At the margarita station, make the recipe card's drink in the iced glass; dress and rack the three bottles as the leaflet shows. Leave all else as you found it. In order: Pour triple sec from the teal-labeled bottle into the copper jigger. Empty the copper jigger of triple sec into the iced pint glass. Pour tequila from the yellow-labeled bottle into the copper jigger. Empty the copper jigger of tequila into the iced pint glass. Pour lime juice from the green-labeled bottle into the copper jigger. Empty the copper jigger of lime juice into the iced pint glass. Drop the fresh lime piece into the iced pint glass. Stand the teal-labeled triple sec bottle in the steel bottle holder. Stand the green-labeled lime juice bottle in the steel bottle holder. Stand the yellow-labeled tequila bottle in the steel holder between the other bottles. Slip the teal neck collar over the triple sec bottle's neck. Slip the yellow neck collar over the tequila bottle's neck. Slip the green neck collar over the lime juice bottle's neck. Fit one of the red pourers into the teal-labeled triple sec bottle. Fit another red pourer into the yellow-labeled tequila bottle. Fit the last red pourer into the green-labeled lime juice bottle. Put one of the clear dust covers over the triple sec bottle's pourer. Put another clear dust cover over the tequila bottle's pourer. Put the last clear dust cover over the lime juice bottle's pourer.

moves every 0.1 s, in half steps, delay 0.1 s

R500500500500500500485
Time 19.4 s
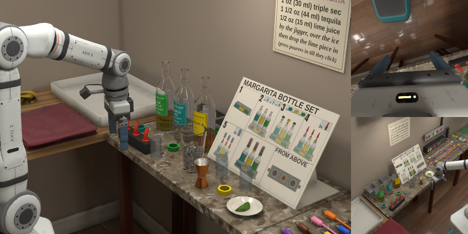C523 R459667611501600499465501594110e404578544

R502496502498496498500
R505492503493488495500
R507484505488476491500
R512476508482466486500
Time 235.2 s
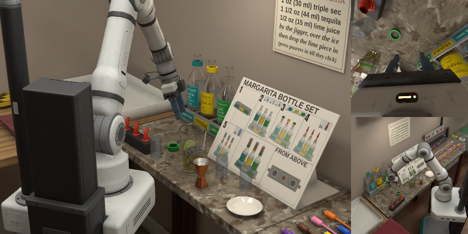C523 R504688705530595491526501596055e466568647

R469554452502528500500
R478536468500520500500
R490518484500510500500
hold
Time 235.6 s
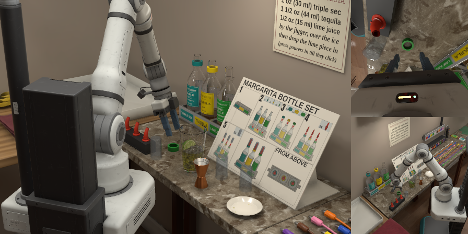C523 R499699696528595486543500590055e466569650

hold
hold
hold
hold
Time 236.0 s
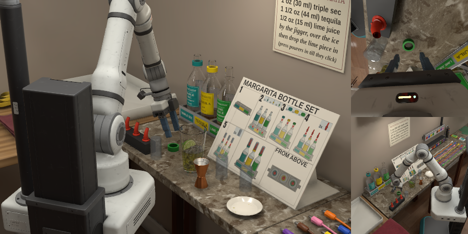C523 R499699695528595487544500590055e466570650

hold
hold
hold
hold
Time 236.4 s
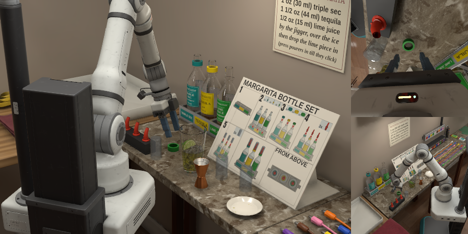C523 R499699695528595487544500590055e466570650

hold
hold
hold
hold
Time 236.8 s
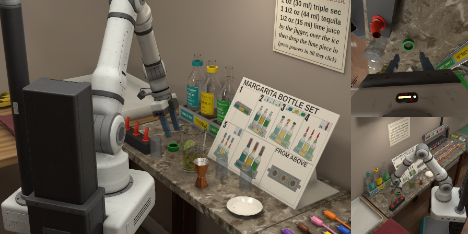C523 R499699696528595487544500590055e466570650

hold
R502516498
R503532497
R503550495
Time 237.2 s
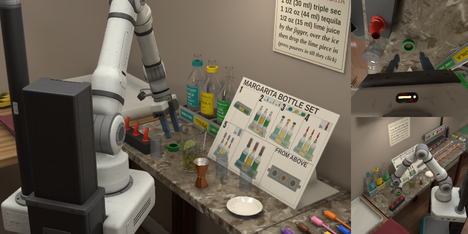C523 R499701695528595487544500590055e466570651

R503558495
R501552496
R500540498
R500522500
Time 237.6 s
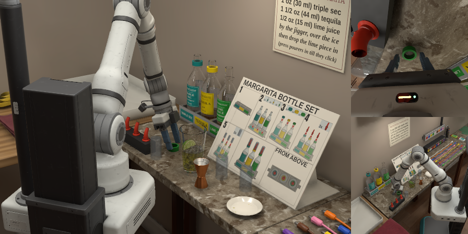C523 R499711695528595486544500590055e469576658

hold
hold
R500498500500500500495
hold
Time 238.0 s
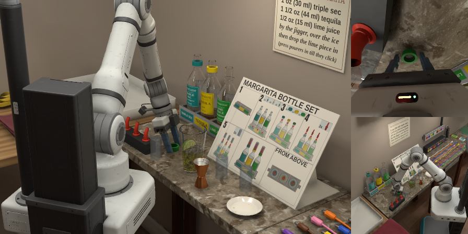C523 R499713695528595487544500590055e469577659

hold
R500500500500500500495
hold
R500500500500500500495
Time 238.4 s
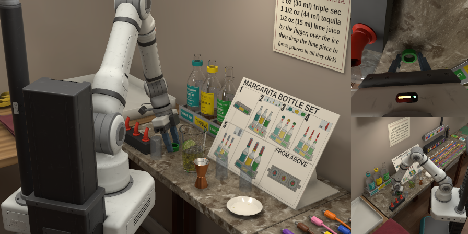C523 R499713695528595487544500590045e469577659

hold
R500498500500500500495
hold
R500500500500500500495
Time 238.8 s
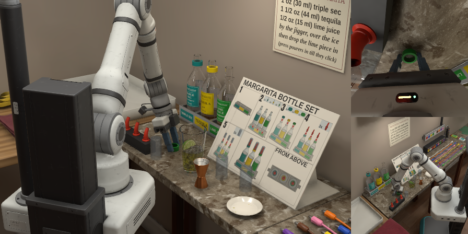C523 R499713695528595486544500590040e469577659

hold
hold
hold
hold
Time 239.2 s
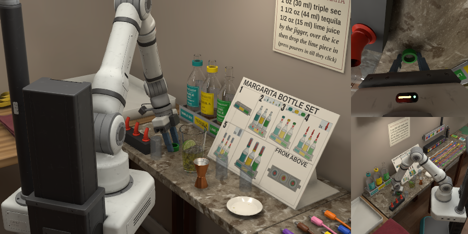C523 R499713695528595486544500590040e469577660

hold
R500480500
R505458503500496500500
R522430514498486500500
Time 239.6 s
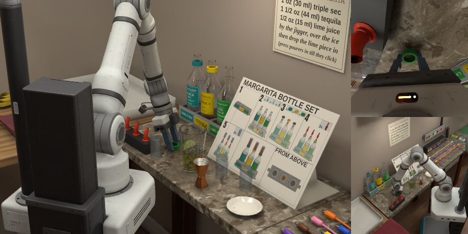C523 R499711695528595487543500590040e469577659

R541412526498474502500
R555398535497466503500
R561392535497462503500
R564390537497460503500
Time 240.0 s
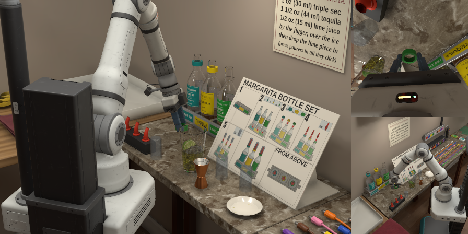C523 R508693700528595490526502597040e469570649

R564390537498460502500
R561390535498460502500
R561390535498458502500
R561390535500458502500
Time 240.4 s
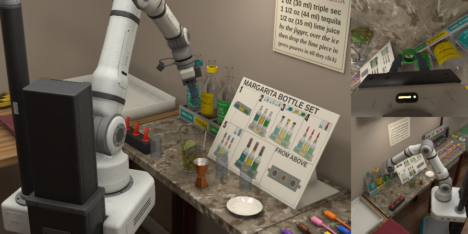C523 R519673707528596496502504600040e470565640

R564390537502456502500
R568392536504456501500
R574398537506456499500
R578412538505458497500
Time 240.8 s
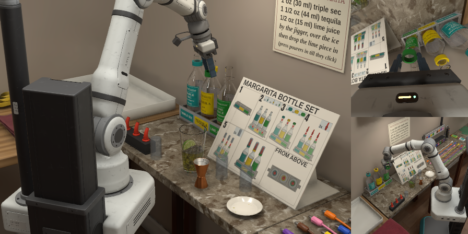C523 R534648715526596507468502595040e472564636

R578428536505460495500
R562450527505470497500
R543466517503480497500
R521482510
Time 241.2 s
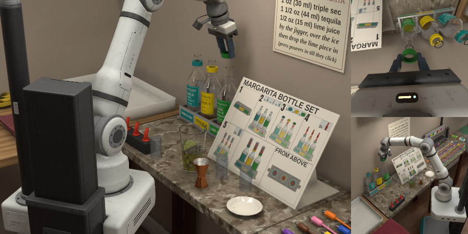C523 R548635721525595516446500584040e478566637

hold
hold
hold
R500512500497500505500
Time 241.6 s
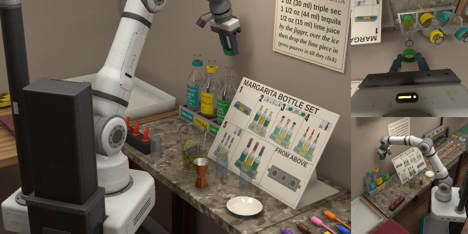C523 R549633722525595517444500583040e480567638

R500526502492500512500
R503542503488500519500
R501548504486500520500
R500546502489500515500
